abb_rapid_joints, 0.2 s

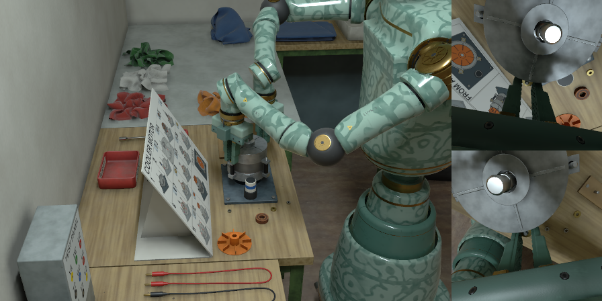R joints 95 15 -106 97 111 -87 64, 435 -28 113, -1 0 -100, 70 -71 -1, 15. L joints 61 9 -51 77 95 -134 -39, 537 74 112, 2 -1 -100, -70 72 -2, 15. Torso joints 329. Base. Camera 633 1358 946, -5 -84 -53, -100 7 -1
T_ROB_R: MoveAbsJ [94.8,15.3,-106.5,97.0,111.4,-87.1,63.5], vmax, fine, tool0;
T_ROB_R: g_MoveTo 14.8;
T_ROB_L: MoveAbsJ [61.0,9.4,-51.1,76.8,94.6,-133.5,-38.8], vmax, fine, tool0;
T_ROB_L: g_MoveTo 14.9;
Set_torso [328.6];
Set_base [0.0,0.0,0.0];

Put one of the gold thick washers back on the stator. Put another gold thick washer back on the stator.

T_ROB_R: MoveAbsJ [94.6,15.5,-106.6,97.1,111.1,-86.9,63.5], vmax, fine, tool0;
T_ROB_R: g_MoveTo 9.6;
T_ROB_L: MoveAbsJ [60.8,9.4,-51.1,76.6,94.4,-133.4,-39.0], vmax, fine, tool0;
T_ROB_L: g_MoveTo 10.5;
Set_base [-0.1,-0.1,0.0];
